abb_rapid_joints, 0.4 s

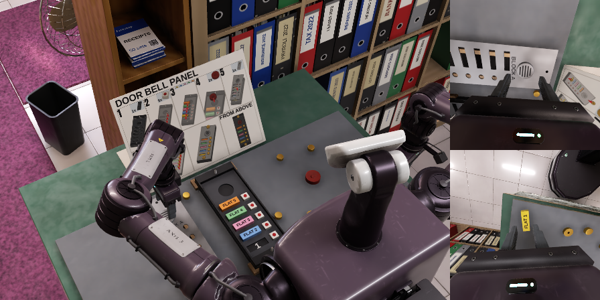R joints 101 100 -114 111 -78 -7 86, 319 -480 81, 0 0 -100, -24 97 0, 33. L joints 99 21 -118 74 -68 15 52, 568 138 92, 0 0 -100, 100 -3 0, 60. Torso joints 819. Base. Camera -305 503 1441, 54 -34 -77, -54 -84 0
T_ROB_R: MoveAbsJ [101.4,100.0,-114.2,110.7,-78.2,-6.6,86.3], vmax, fine, tool0;
T_ROB_R: g_MoveTo 32.8;
T_ROB_L: MoveAbsJ [98.8,20.6,-118.4,73.7,-67.7,14.8,52.1], vmax, fine, tool0;
T_ROB_L: g_MoveTo 59.7;
Set_torso [819.5];
Set_base [0.0,0.0,0.0];

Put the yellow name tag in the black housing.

T_ROB_R: MoveAbsJ [101.4,100.0,-114.3,110.8,-78.0,-6.6,86.5], vmax, fine, tool0;
T_ROB_L: MoveAbsJ [99.8,20.8,-118.1,74.1,-68.5,15.3,52.2], vmax, fine, tool0;
Set_torso [810.4];
